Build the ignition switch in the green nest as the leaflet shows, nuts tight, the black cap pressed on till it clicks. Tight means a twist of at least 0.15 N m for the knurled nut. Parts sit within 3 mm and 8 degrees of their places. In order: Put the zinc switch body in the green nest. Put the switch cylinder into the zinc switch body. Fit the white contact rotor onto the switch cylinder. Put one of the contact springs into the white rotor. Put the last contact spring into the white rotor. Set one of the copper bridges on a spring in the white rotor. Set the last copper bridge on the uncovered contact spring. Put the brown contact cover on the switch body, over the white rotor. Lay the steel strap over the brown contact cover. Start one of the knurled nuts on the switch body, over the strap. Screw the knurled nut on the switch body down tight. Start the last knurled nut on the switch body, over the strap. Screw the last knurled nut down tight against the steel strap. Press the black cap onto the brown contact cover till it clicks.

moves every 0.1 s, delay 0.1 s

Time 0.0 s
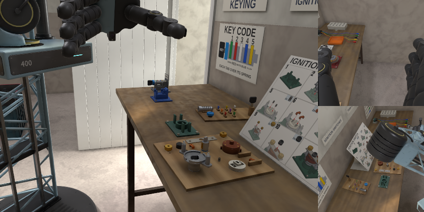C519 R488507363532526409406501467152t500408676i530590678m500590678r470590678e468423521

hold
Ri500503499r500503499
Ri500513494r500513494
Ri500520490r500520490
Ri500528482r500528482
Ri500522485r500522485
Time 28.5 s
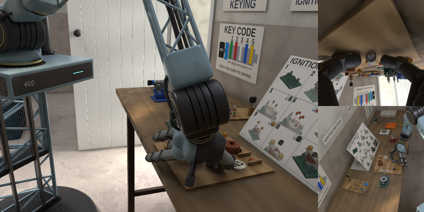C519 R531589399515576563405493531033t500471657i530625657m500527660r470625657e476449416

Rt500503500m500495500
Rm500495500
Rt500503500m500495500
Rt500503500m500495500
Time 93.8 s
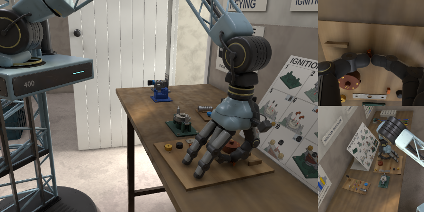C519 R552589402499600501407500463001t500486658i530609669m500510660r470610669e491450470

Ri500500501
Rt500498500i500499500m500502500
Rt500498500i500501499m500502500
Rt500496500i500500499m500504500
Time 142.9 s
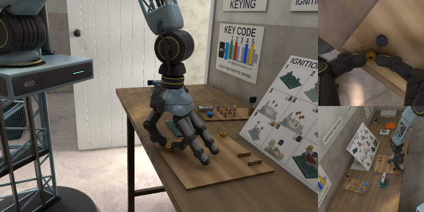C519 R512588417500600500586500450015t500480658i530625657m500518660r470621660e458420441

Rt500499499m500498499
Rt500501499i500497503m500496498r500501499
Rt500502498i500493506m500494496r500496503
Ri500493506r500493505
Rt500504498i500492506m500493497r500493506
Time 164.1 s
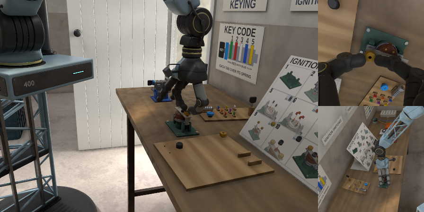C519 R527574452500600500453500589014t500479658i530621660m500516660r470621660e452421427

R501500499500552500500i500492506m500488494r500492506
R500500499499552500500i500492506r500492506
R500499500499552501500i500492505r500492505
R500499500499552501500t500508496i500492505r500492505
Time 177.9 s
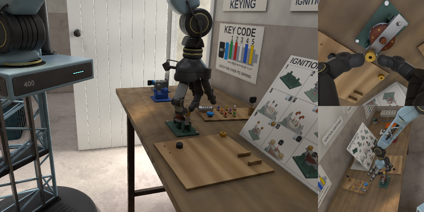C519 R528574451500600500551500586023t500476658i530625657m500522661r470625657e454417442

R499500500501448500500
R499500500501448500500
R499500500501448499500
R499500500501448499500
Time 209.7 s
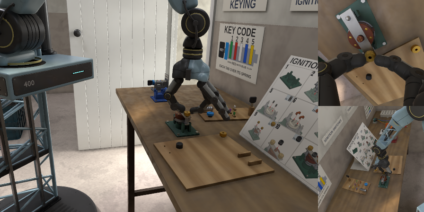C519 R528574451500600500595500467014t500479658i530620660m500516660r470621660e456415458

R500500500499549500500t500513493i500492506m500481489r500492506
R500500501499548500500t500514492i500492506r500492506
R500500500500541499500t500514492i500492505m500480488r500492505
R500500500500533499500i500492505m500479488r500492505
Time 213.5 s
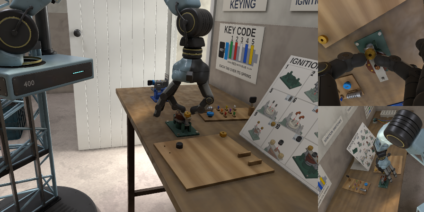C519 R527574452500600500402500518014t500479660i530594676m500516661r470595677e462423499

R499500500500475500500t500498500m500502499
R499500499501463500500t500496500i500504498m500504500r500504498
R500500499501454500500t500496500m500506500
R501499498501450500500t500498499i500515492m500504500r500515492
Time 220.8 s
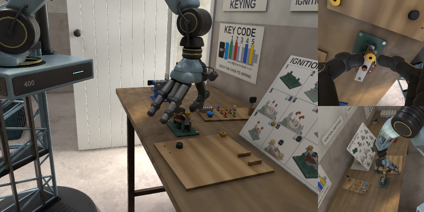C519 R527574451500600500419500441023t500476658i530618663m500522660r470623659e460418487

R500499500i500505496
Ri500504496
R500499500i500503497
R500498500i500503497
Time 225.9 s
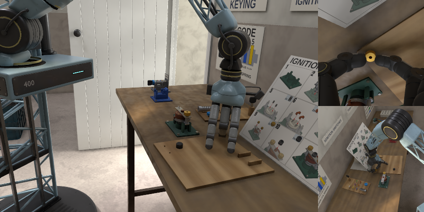C519 R556588443500600500471500404014t500479658i530615665m500517660r470615665e481437474

R500498500t500504498i500492505r500492505
R499489500i500492505r500492505
R498478500500497500500i500492505r500492505
R497475501500485500500i500493504r500492504
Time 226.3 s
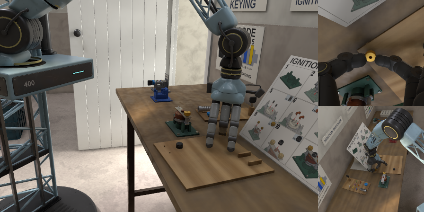C519 R556586443500600500471500404014t500480658i530606671m500517660r470605671e480436474

R495479502501471500500r500492504
R493484503501462500500
R491486503501459500500
R490487505500458501500i500498501r500498501
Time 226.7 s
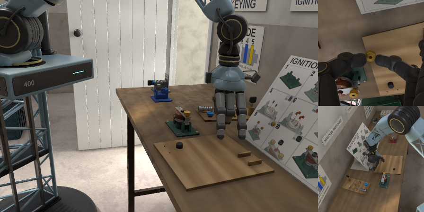C519 R554576444501600500514500401014t500480658i530599675m500517660r470596676e474429470

R488488505500458501500
R486489506501458500500
R486490506501458500500
R484492507501457501500
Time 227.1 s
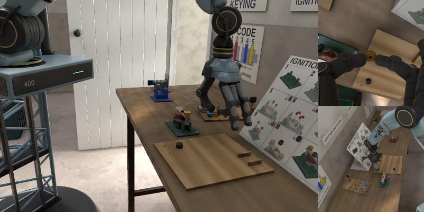C519 R550572446500600500564499423014t500480658i530598675m500517660r470595676e468423464

R485493508501457501500
R484495508501458500500
R484495508501458500500
R484497508501458500500
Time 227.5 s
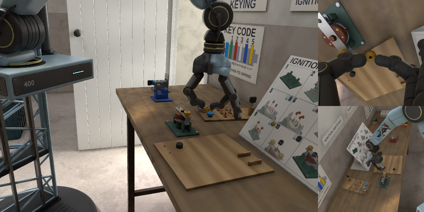C519 R543569450500600500597500475014t500480658i530598675m500517660r470595676e462419457

R485497508501458500500
R485498508501458500500
R485499509500457500500
R487500508500457500500
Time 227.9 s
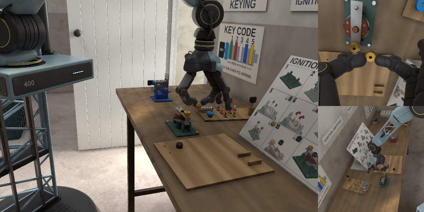C519 R537568453500600500593499537014t500480658i530598675m500517660r470595676e456416451

R488499508501458501500
R488499508501458501500
R488499508501458500500
R489499508501458500500
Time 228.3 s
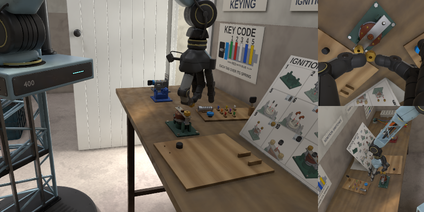C519 R531568458500600500547500588014t500480658i530598675m500517660r470595676e453415446

R490499508501457500500
R491500508500457500500
R491500508500458500500
R491500509501458500500
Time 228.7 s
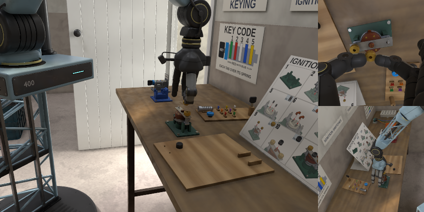C519 R527568461500600500486500599014t500480658i530598676m500517660r470595676e451415440

R493500508501458500500
R493500508501458500500
R494500508501458500500
R495500508501458500500
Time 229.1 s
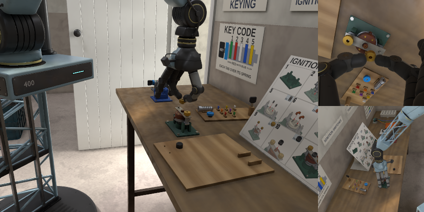C519 R524568465500600500431500572014t500480658i530598676m500517660r470595676e450416433

R495501508500459500500
R495505510500469500500
R495508511501482500500
R497506508501492500500
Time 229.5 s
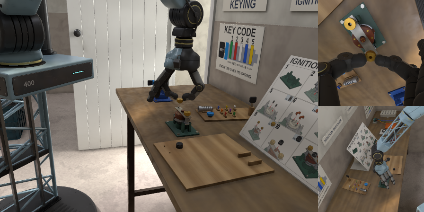C519 R522569469500600500404500529014t500480658i530598676m500517660r470595676e450419427

hold
hold
hold
R500504499
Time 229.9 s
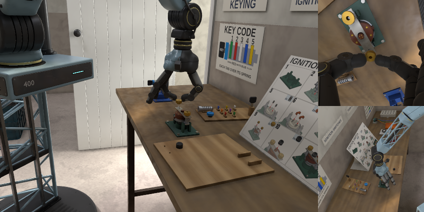C519 R521570470500600500403499524014t500480658i530598676m500517660r470595676e452420427

R500506499
R500505500
hold
hold
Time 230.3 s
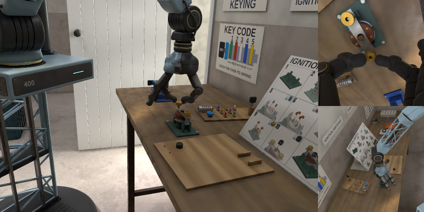C519 R521572470499600500403499525014t500480658i530598676m500517660r470595676e453421427

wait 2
R500501500
R500503499
R500504499
R500504500
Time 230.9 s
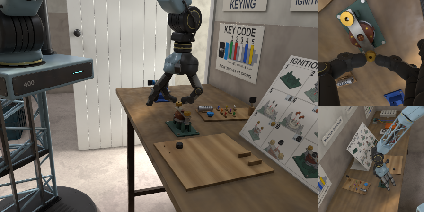C519 R521572470500600500403499525014t500480658i530598676m500517660r470595676e453421427

R500500500
Ri500499500m500492496
hold
hold
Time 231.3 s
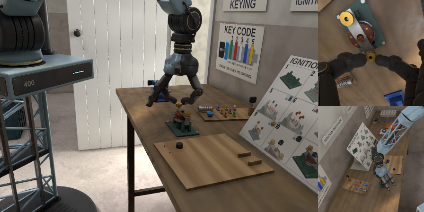C519 R522573470500600500403499525014t500480658i530598676m500517661r470595676e453421427

Ri500498501
hold
R500499500500501500500i500499500m500491495
R500499500500508500500t500506497m500488493r500501500
R500500501500518500500t500507497m500487493
R499500501499532500500
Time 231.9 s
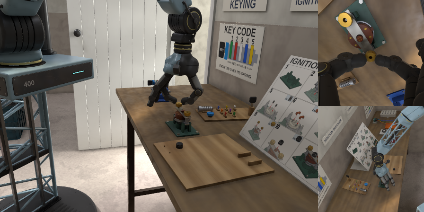C519 R522573470500600501405499533014t500480658i530595676m500517661r470595676e453421427

R500500501499544500500r500499500
R500500501499550500500
R500500500500551501500
R500500500500551501500
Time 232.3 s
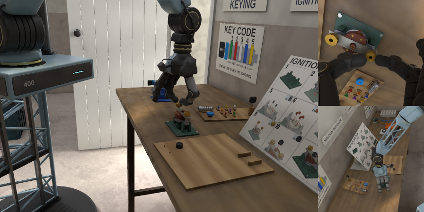C519 R522573470500600500444500583014t500480658i530595676m500517661r470595676e453417437

R500500500499551500500
R500501500499551500500
R500501500499551500500
R501500499500552500500
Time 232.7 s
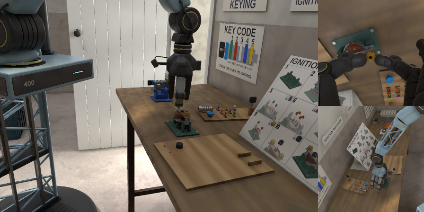C519 R522573471500600500506500600014t500480658i530595676m500517661r470595676e453414447

R500501500500552500500
R500501500499551500500
R500501500499551500500
R500501499499551500500
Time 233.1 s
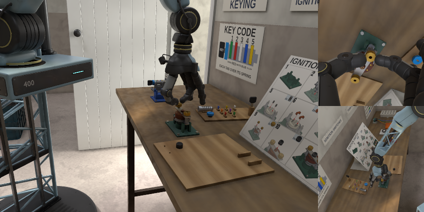C519 R522573470500600500579500561014t500480658i530595676m500517661r470595676e453413456

R500501499499551500500
R500501499499551500500
R500501499500552500500
R500501499500552500500
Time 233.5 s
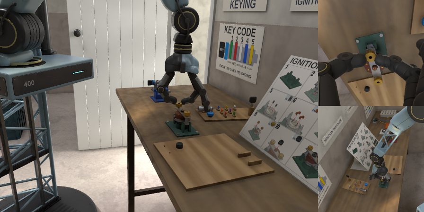C519 R522573470500600500600500490014t500479658i530595676m500517661r470595676e453412466

R500501499499550500500
R500501500499534500500
hold
R500501499500502500500
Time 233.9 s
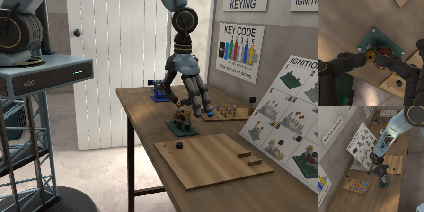C519 R522573470500600500577500436014t500479658i530595676m500517660r470595676e453412474

hold
R500501500t500506497i500499500m500489494
Rt500503499m500495498
R499500500t500499500i500501500m500501500
R499500500500496500500i500501500
R499500500500493500500
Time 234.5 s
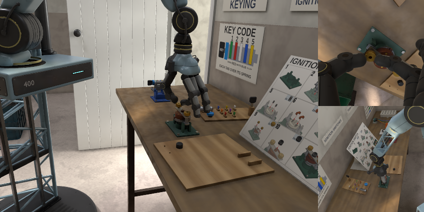C519 R522573470500600500576500435014t500479658i530595676m500517661r470595676e453412474

R500500500500485500500t500498500m500502500
R500500500500477500500t500496500i500508496m500505500r500509496
R500500500500466500500t500497500i500512494m500504500r500512494
R500500500501457500500i500519489r500517490
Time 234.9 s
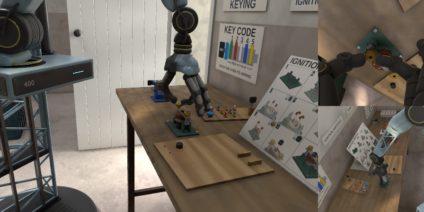C519 R522573470500600500588500453018t500478658i530597675m500519661r470596676e453412471

R500500500501452500500i500518488r500516490
R500500500501452500500i500515489r500516489
R500500501500467500500i500510492r500512491
R500500500500486500500i500507495r500508493
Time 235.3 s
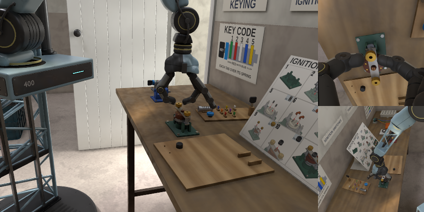C519 R522573470500600500600500509023t500476658i530615664m500522661r470614666e453412463

Rt500501500
R500500500i500502498
Ri500501499m500498500
R500500500500501500500t500505500m500495500r500501499
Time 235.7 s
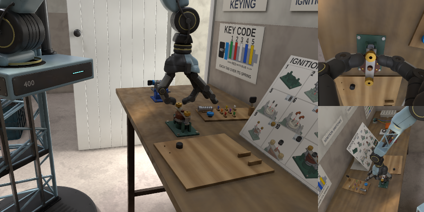C519 R522573470500600500595500530022t500476658i530624658m500522661r470624658e453412462

R501500499500503500500m500494500
R501500499501505500500m500494500
R500500500500507500500t500501500m500494500
R500500500500514500500t500500499i500499501m500497498
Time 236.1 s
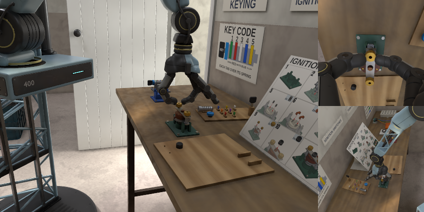C519 R522573470500600500596500527015t500479658i530625657m500517661r470624657e453412462

R500500500500523500500t500503497i500495504m500494496r500495504
R499500499500535500500t500507496i500493506m500490494r500493506
R499500500499545500500t500507496i500493506m500489494r500493506
R499500500499550500500t500508496i500492506m500488494r500492506
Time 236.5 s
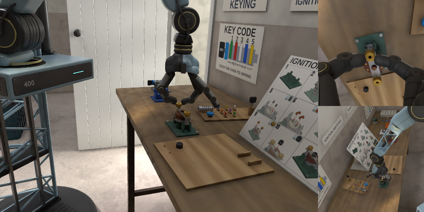C519 R522573470500600501600500493014t500479658i530621660m500516660r470621660e453412466

R500500500500551500500t500509496i500492506r500492506
R499500499500551500500i500492506r500492506
R499500499499551500500i500492505r500492505
R499500500499551500500i500492505r500492505
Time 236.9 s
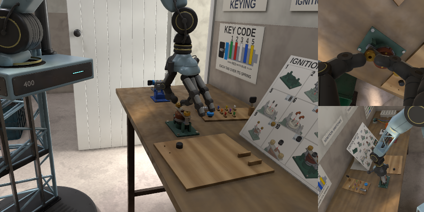C519 R522573470500600501569500427014t500479658i530612667m500516661r470612667e453412474

R499500500499551500500i500492505r500492505
R500500499499551500500i500492505m500487493r500492505
R500500500499551500500i500493504r500492504
R500500500499551500500
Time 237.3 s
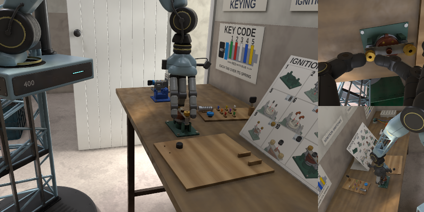C519 R522573470500600500500500400014t500479659i530603673m500516661r470603672e453413484

R499500500499551500500r500496502
R499500500499552500500i500498501r500496501
R499500499499552500500
R500500499499551500500
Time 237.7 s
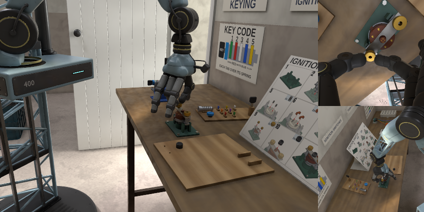C519 R521573470500600500439500421014t500479659i530599675m500516661r470597675e453414494

R500500500499551500500
R500501500499551500500
R500501500500550500500
R500500499500534500500
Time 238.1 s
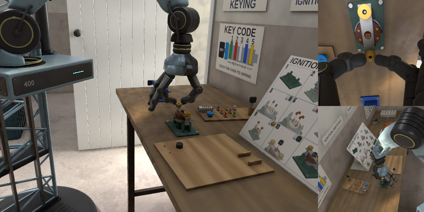C519 R521573470500600500400500494014t500479659i530598676m500516661r470594676e453418505

R500500499500514500500
hold
hold
R500501500t500505497m500492496
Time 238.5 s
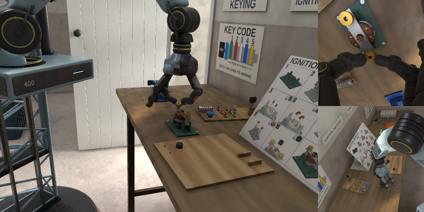C519 R521573470500600500403500525014t500479659i530598676m500516661r470594676e453419509

R500501501500499501500t500501500m500498500
R500501501500496501500t500499500m500501500
R500500500500492500500
R500500500500484500500t500498500m500502500
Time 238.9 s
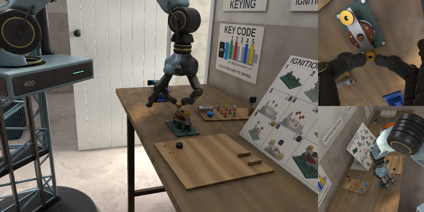C519 R521573470499600500402499521014t500479659i530598676m500517661r470594676e453420509

R500500500500475500500t500498500i500503498m500503500r500504498
R500500499500463500500t500496500i500515491m500505500r500514493
R500500499501453500500t500498499i500520487m500504499r500522488
R500500499501449500500i500519487r500519489
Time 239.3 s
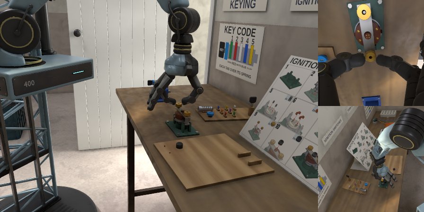C519 R521573470500600499402499478020t500477659i530605671m500520661r470602672e453418504

R500499499501449500500i500514490r500514491
R500499500501449500500i500509493r500511492
R500500499501449500500
R500500499501448500500i500502498r500505496
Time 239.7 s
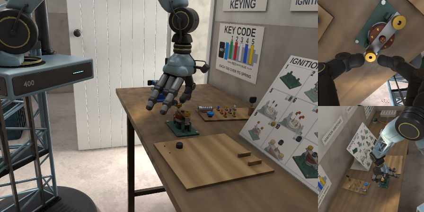C519 R521573470500600500437500423023t500476657i530622659m500522660r470620661e453414493

R500500499501448500500
R501500500501449500500i500501499
R501500500501449500500
R500499500501449500500
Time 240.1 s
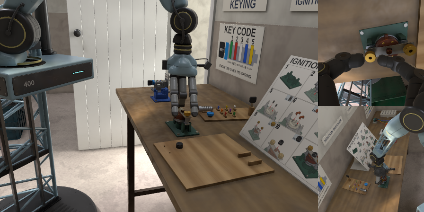C519 R522574470500600500517500401023t500476657i530624657m500522660r470624658e453413483

R500499500501449500500
R500500500501449500500
R500500500501449500500
R500500500501449500500
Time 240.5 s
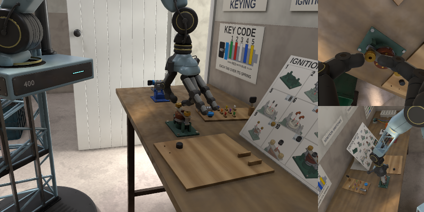C519 R522573470500600500580500440023t500476657i530624657m500522660r470624658e453412474

R500500500501449500500
R500500500501449500500
R500500500501452500500
R500500500500470500500
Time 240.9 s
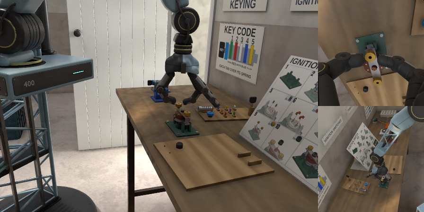C519 R522573470500600500599500511023t500476657i530624657m500522660r470624658e453412465

R500500500500489500500
hold
hold
R500500499500502500500t500502500m500498500
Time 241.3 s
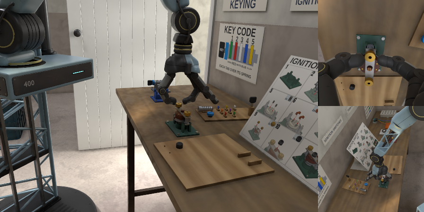C519 R522573470500600500596500530023t500476657i530624657m500522660r470624658e453412461

R500500499500503500500t500505500m500495500
R500500499500505500500
R500500500500508500500m500495500
R500500501500515500500t500498500m500495500
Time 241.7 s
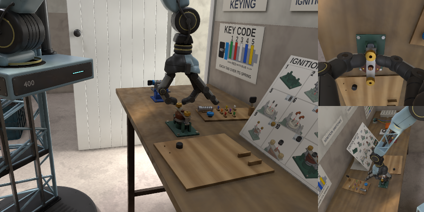C519 R522573469500600500597500524015t500479658i530624657m500518660r470624658e453412462

R500500501500525500500t500499500m500499500
R499500499500537500500t500502498i500498502m500496497r500499500
R499500499499546500500t500505497i500493506m500492495r500495504
R499500500499551500500t500507497m500489494r500492507
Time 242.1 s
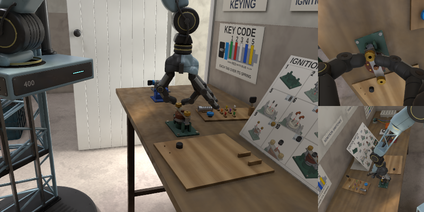C519 R522573470500600501598500481014t500479658i530624658m500516660r470622659e453412466

R500500501499552500500i500492506r500492506
R499500500500551500500t500508497i500492506m500488494r500494504
R499500500500551500500i500492506r500495504
R500500499499551500500i500492505r500493505
